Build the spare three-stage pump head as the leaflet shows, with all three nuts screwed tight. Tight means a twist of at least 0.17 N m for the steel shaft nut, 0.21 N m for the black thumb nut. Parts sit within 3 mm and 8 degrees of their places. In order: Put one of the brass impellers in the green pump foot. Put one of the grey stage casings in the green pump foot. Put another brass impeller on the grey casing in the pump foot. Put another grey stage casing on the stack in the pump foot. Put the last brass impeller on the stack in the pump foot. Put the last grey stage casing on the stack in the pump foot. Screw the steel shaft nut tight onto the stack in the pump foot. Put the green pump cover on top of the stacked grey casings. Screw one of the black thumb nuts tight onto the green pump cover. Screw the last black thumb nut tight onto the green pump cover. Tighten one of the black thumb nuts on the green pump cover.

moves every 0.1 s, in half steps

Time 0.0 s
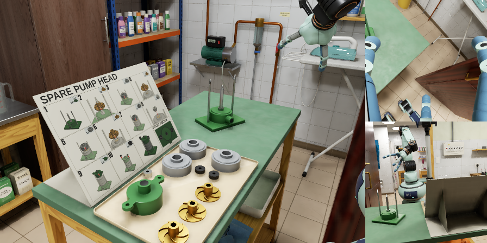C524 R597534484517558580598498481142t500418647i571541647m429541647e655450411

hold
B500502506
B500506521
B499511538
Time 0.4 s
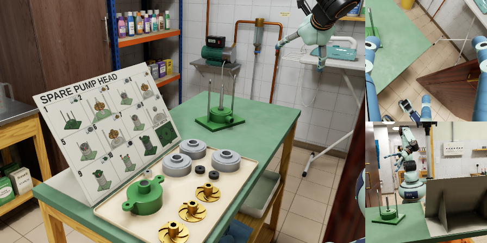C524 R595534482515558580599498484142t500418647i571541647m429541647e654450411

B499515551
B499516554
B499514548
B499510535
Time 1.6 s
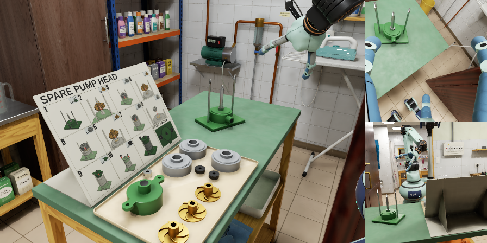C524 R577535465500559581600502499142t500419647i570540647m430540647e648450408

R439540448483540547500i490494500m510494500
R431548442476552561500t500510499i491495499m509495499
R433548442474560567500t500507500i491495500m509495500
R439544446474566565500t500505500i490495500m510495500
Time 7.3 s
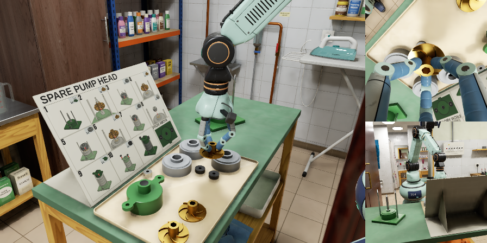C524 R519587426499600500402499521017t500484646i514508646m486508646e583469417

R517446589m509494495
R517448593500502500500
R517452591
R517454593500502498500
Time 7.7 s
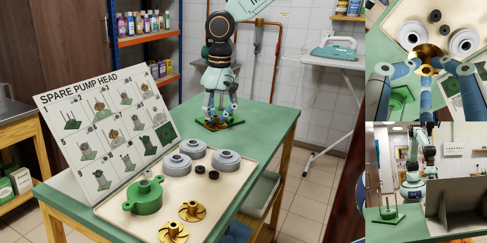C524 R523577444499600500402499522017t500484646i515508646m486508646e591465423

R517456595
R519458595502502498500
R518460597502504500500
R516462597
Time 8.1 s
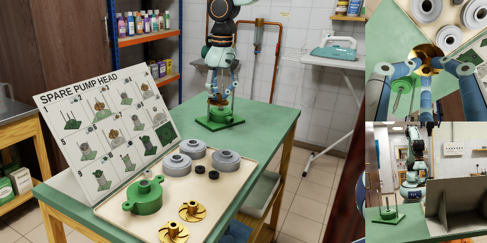C524 R527567468499600499403499524017t500484646i515508646m486508646e594465429

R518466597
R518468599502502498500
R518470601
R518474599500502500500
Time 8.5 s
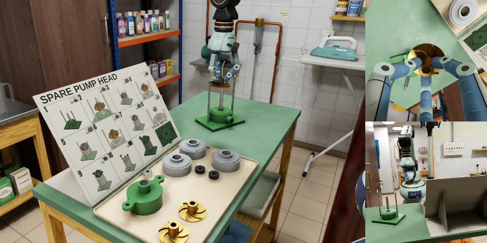C524 R531560490500600500403500525017t500484646i515508646m486508646e594468437

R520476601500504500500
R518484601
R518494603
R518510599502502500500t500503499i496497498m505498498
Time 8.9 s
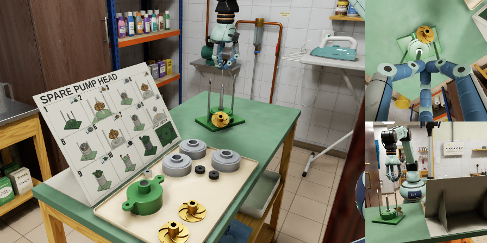C524 R536557513500600499404500527001t500490643i507504642m493503642e593475449

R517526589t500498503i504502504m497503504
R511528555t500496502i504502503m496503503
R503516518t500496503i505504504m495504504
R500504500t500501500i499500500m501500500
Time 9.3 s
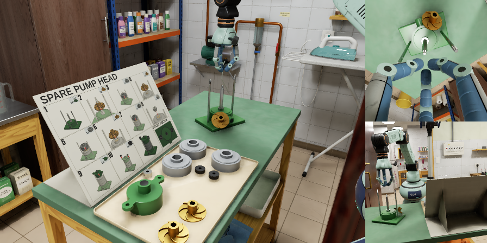C524 R538561523500600500404500528010t500486646i511506646m489506646e591483457

Rt500499501i501501501m499501501
Rt500503499i496497498m504498498
R502500496t500490501i509505501m491505501
R511500481502500500500t500482501i517509501m484509501
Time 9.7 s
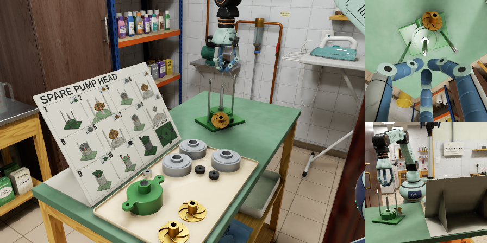C524 R538561522500600500404500528014t500483646i512507646m487507645e591482456

R518500463506500500500
R523502445516500499500t500490500
R524510433524502497500i504503500
R518520433530502498500m498501500
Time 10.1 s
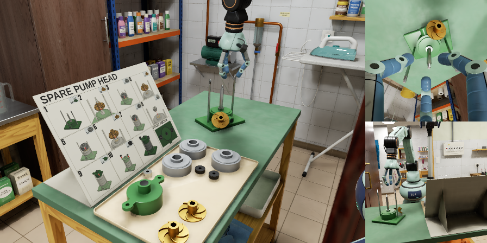C524 R543563510501599514404497528044t500470647i526515647m474515646e597470445

R508532438534502498500
R497540450534502498500
R488546457534502496500
R482550463536502496500
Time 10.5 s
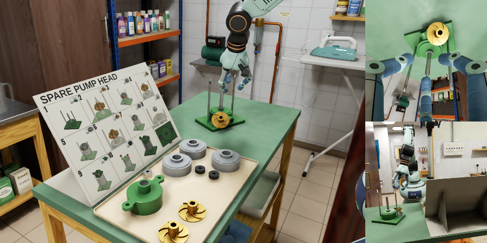C524 R542572500503592540404491528045t500469647i526515646m474515646e597465434

R478554465536502498500
R478556465536502498500
R478558469534502500500
R479564479530500500500
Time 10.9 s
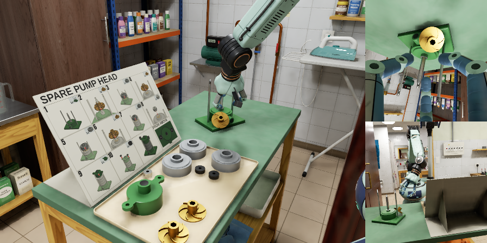C524 R537583494505580560405486526045t500469647i526515646m474515646e587470430

R484562493524500499500
R494552508516500501500
R499538514508500500500
R501518510
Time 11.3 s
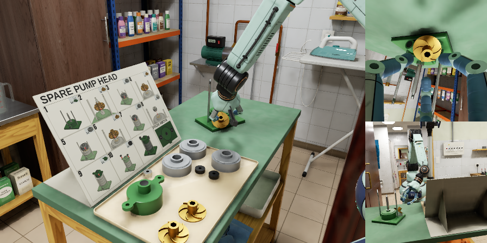C524 R535595495505572570404483524045t500469647i526515646m474515646e578478432

hold
hold
R501512514t500503500i498499500m502499500
R501526526t500504499i496497499m504498499
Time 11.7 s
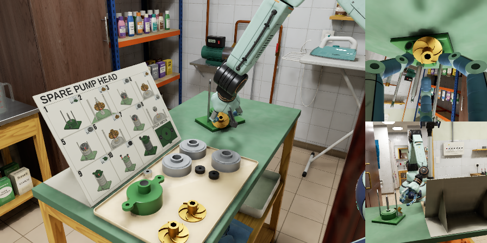C524 R536597497505571570404483524043t500471647i525515646m474515646e577480433

R498528528500502500500t500513496i485491494m516491494
R499524526t500504499i496497499m504497499
R501522522t500511497i487493495m513493495
R501518518t500495502i506503503m494503503
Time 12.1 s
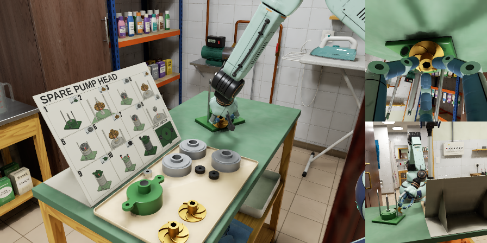C524 R535602502506571570405483525024t500479645i517510644m483509644e574484437

R501514514t500495502
R501510510i509505504
hold
Ri501501501
hold
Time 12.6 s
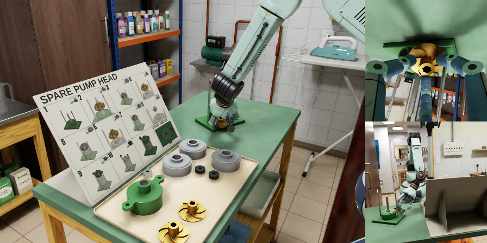C524 R536604504506571570405483525036t500474646i523513647m478512646e573486439

hold
Rt500512500i489494500m510495500
hold
Rt500511500i490494499m510494500
Rt500502498i495497497m503498498
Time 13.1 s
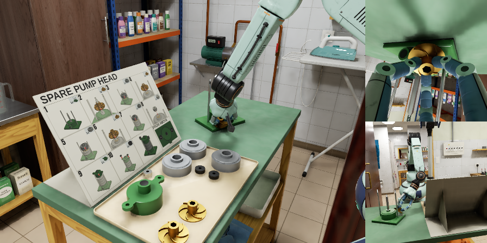C524 R536604504506571570405483525019t500483647i516509648m485509647e573486439

Rt500504497i492495495m506497496
hold
hold
hold
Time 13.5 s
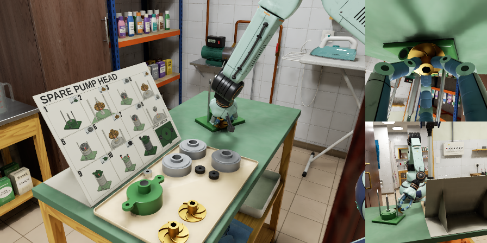C524 R536604504506571570405483525018t500483646i515508647m486508646e573486439

R498494496t500505498
R499488490
R499476482
R499462476498500500500
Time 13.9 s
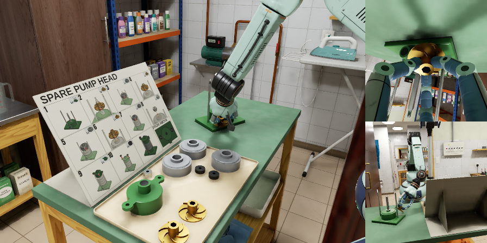C524 R535602503506571570405483525018t500483646i515508647m486508646e575484437

R505448480488500501500
R509436488480498501500t500506497i491496495m506495496
R514432499472498500500t500507497i490496495m507495496
R518434507468500500500i489495495
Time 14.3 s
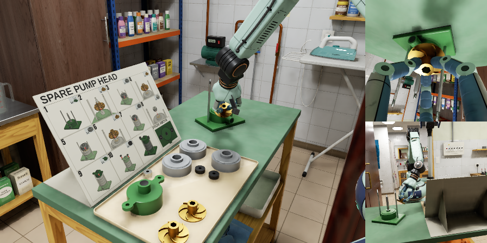C524 R537589499504580559404486526017t500483646i515508646m486508646e585473434

R515436511468500502500
R513438513466498502500t500507497i490495495m508495496
R513440513466498502500
R513442515466498502500
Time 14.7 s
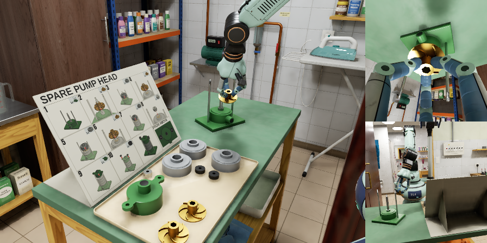C524 R540577500503591541404491528017t500484646i515508646m486508646e595466435

R511442521466498502500
R508442529466498502500
R504448540466498502500
R499458554470498502500
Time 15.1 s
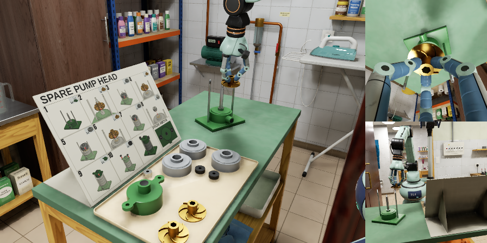C524 R543563506501599513404497528017t500484646i515508646m486508646e598467440

R490478564478498501500
R484496567484498501500
R480512563
R483524555
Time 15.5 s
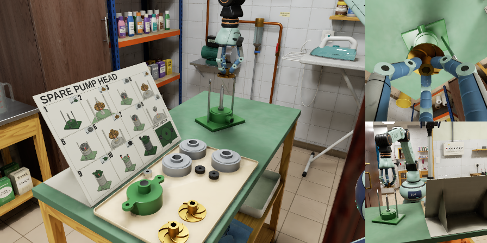C524 R540561519500600500404500527017t500484646i515508646m486508646e593479454

R490532533
R497532514
R500520504
hold
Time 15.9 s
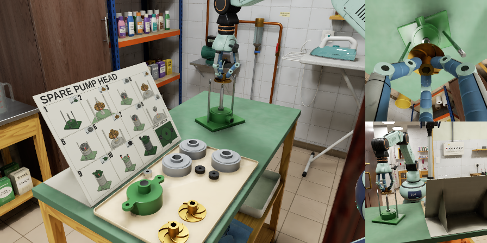C524 R538568524500600500404500527017t500484646i515508646m486508646e591484458

hold
hold
R500504498
R500510498500496498500
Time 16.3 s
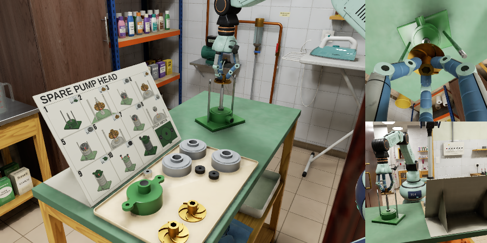C524 R538569524500600501404500526017t500484646i515508646m486508646e591484458

R500514500502494498500
R500514500502494498500
R500514500
R500518500t500507496i490496495m507494496
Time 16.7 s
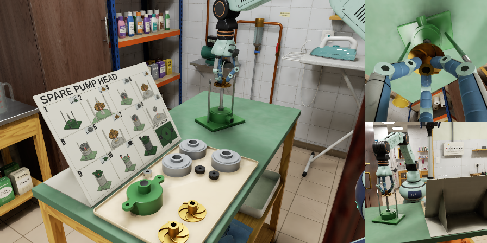C524 R538572524501600502403501523017t500484646i515508646m486508646e590485458

R500518500
R500516500
R500518500
R500520500
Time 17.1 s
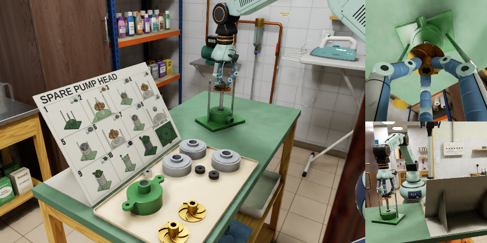C524 R538576524501600502403501523017t500484645i514508646m485508646e589486459

R500526498
R500534498
R500538500
R500538500
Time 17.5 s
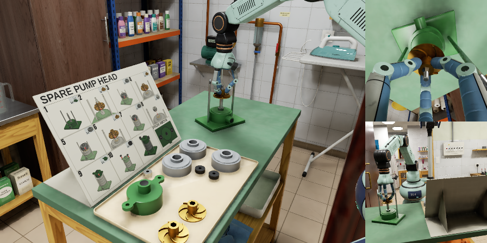C524 R538584524501600501403501523017t500484645i514508646m485507646e588489460

R500540500
R502540498t500507497i491494496m508495496
R500536500
R500532500
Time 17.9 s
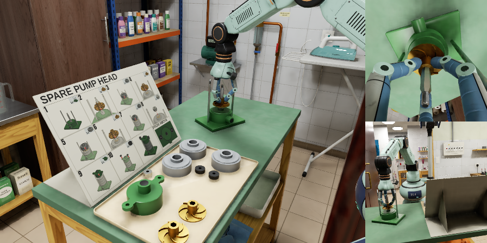C524 R538592524501600501403501523017t500484645i515508646m485508646e586492462

R500524500
R502516498
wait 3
Rt500503499i495497498m504497498
R500498500t500499500i499500500m501500500
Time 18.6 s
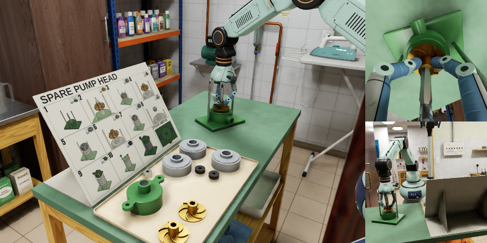C524 R538595524501600502403500523017t500484645i514508646m485508646e586493463

R500494500t500498500i502501500m498501500
R500488500500498500500t500496500i504502500m497502500
R500476500500490500500t500489500i511506499m491505500
R500466500498482502500t500478501i520512500m480512500
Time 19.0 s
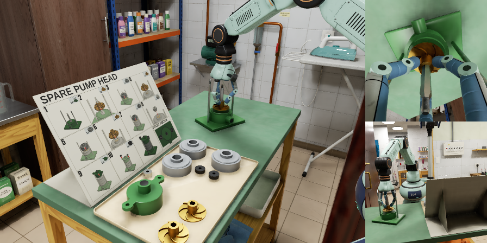C524 R538592524501600502402501520027t500479646i519510647m481510646e586492462

R500454500498468502500t500468501i528516500m472516501
R500446502498460500500t500466500i530518500m469518500
R500436500498472500500t500476500
R498426494
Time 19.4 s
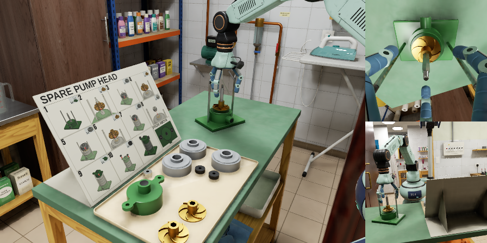C524 R538581524500600500400500497100t500441647i550529647m450528647e589488460

R487412475502496502500
R477408453508494508500
R468428428521488519500i501500500
R463458414532484532500
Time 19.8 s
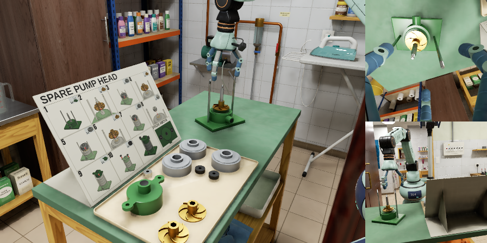C524 R534564517495600505400495492109t500437647i554532647m446531646e594474448

R461484406538480538500
R461504404536478538500
R458522399524474527500
R454536397513470513500
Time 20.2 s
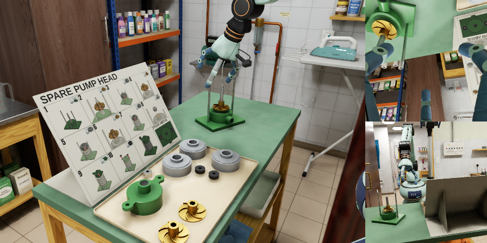C524 R523562493464589528409473469110t500437647i554531647m445531646e603461430

R452550401504470498500
R453560407495470488500
R459564419486474473500
R462568432478478459500
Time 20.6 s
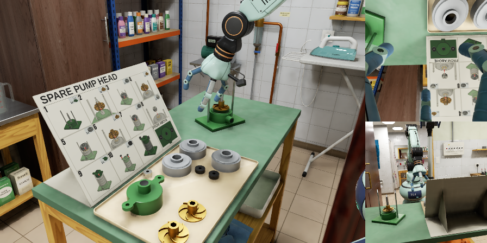C524 R513575473467593519415480451110t500437647i554531647m445531646e594464428

R465578442477478451500
R471584452477480453500
R480580467484486469500
R489572481493492486500
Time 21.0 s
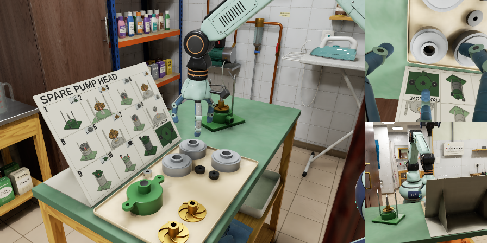C524 R508593462498600501420499441110t500437647i554531647m445531646e575481433

R498540494498496496500
R500512498
hold
hold
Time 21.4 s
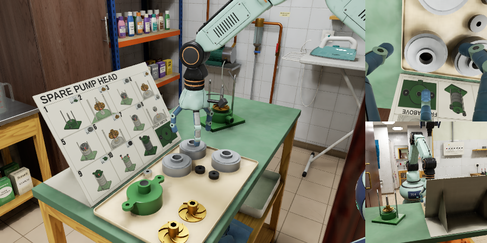C524 R507598461500600500421500439110t500437647i554531647m445531646e572485433

R500524500t500504500i496498500m504498500
R500548500t500508500i491495501m510495501
R498550500t500504500i497498500m504498500
R498542500t500508500i489494500m511494500
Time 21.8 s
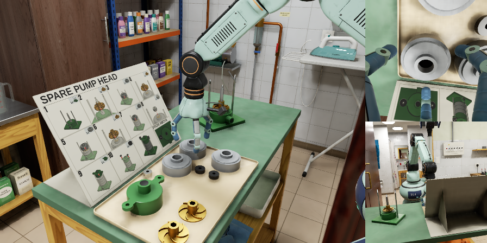C524 R507605460500600500421500439098t500442647i550529647m451528647e569489435

R500532500500500500500t500499500i502501500m498501500
R500524500t500498500m497502500
R500510500
hold
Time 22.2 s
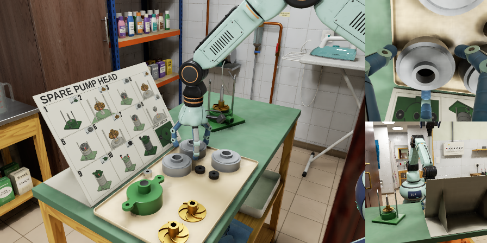C524 R507611461500600500421500439099t500442647i550529647m450529647e568492435

hold
Rt500507500i496498500m505497500
Rt500513500i491495500m510494500
Rm510494500
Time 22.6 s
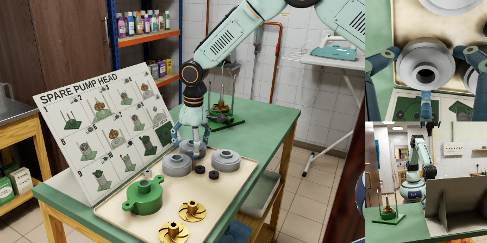C524 R507611460500600500421500439086t500450647i545526647m455526647e568492435

Rt500498500i492495500m504498500
Rt500500499i498499500m503498500
Rt500507499i491495499m510494499
Rt500514498i484492497m517491497
Rt500514498i482490496m519490496
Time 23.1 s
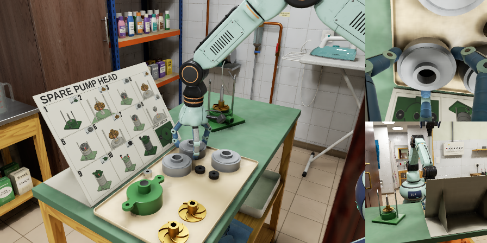C524 R507611460500600500421500439083t500451646i543525647m457524646e568492435

hold
R500500500m518490497
Rm518491497
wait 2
R500498500
R500490500
R500468502
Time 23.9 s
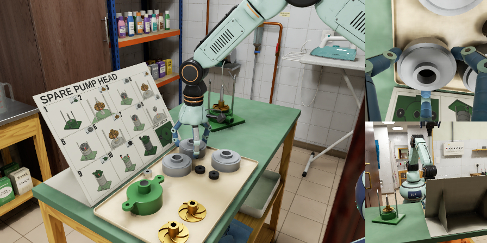C524 R507609461500600500421500439083t500451646i544524647m457524646e568491435

R504444506500502500500
R511420523500506500500
R520410541498510498500
R525410554498514498500
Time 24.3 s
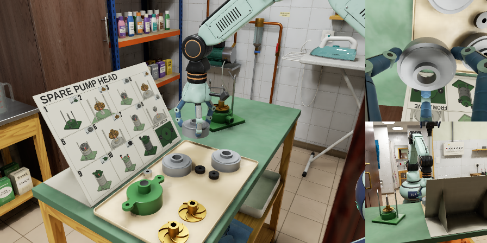C524 R510592467500600499417500444083t500451646i544524647m457524646e574483435

R529414562500516500500
R530418566500520500500i482491497
R532424568500522498500
R534428572500524498500
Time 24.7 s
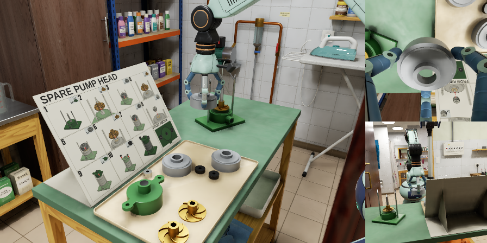C524 R517576480500600499410500456083t500451646i544524647m457524646e583477438

R534432576500526500500
R535434580500526500500
R537438580500526498500
R541444585500526498500
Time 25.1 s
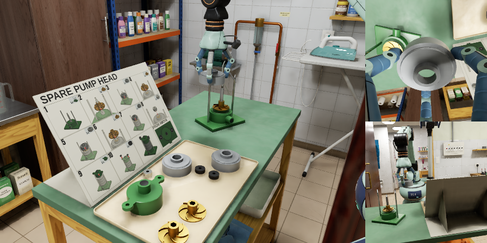C524 R526560499500600499403500477083t500451646i544525647m457524646e588475444

R541454587500522500500
R543468591502520500500
R543486591502520500500
R536524576500518500500
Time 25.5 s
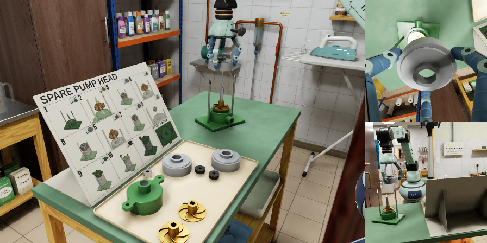C524 R535554519499600499400499492083t500451646i544525647m457524646e591479453

R525558554500512498500
R512570527502506498500
R504562508502502500500
R502536500i481492497
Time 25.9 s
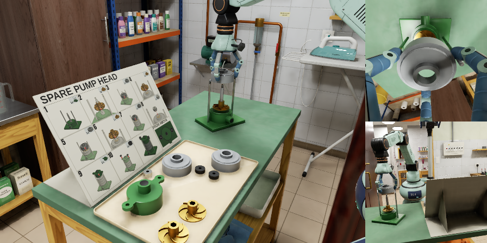C524 R538569524500600499400500496083t500451646i544525647m457524646e590485458

hold
R500500500
hold
hold
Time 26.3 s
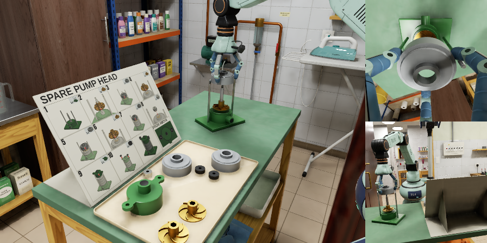C524 R538569524500600499400500496083t500451646i543525647m457524646e590485459

R502506498
R502514498502500500500
R502532500
R502550500i482491497m519492497
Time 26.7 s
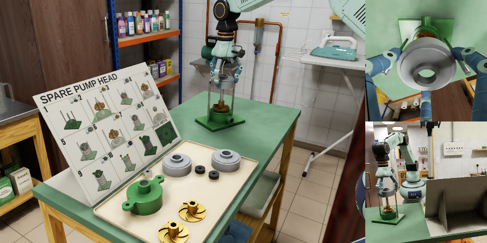C524 R538574524500600500400500496083t500451646i543525647m457524646e590486459

R502560500
R500566500
R500566498
R500564498
